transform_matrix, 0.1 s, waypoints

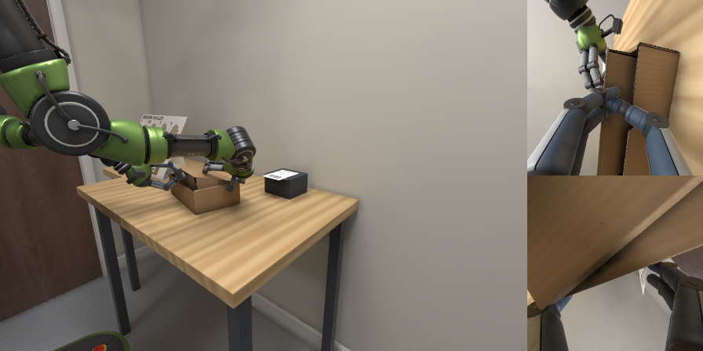R 581 -10 89, -7 91 -41, -82 19 55, 89, tips 0 -54 146, 12 52 147, -12 53 147. L 453 7 103, 93 -29 -23, -24 0 -97, 0, tips 0 -3 138, 12 -2 146, -12 0 144. Base. Camera 197 -758 325, 58 77 -28, 80 -60 0
right matrix: -0.573 -0.817 -0.066 0.581 -0.370 0.186 0.910 -0.010 -0.731 0.546 -0.409 0.089; gripper: 0.089; thumb: 0.000 -0.054 0.146; index: 0.012 0.052 0.147; middle: -0.012 0.053 0.147
left matrix: -0.279 -0.244 0.929 0.453 -0.958 -0.004 -0.288 0.007 0.074 -0.970 -0.233 0.103; gripper: 0.000; thumb: 0.000 -0.003 0.138; index: 0.012 -0.002 0.146; middle: -0.012 0.000 0.144
base: 0.000 0.000 0.000

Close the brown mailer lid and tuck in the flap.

right matrix: -0.383 -0.923 -0.034 0.576 -0.490 0.172 0.855 -0.005 -0.783 0.345 -0.518 0.080; gripper: 0.102; thumb: 0.000 -0.060 0.146; index: 0.012 0.062 0.147; middle: -0.012 0.059 0.147
left matrix: -0.286 -0.231 0.930 0.433 -0.956 -0.003 -0.294 0.016 0.071 -0.973 -0.220 0.116; thumb: 0.000 0.006 0.142; index: 0.012 -0.007 0.147; middle: -0.012 -0.007 0.147
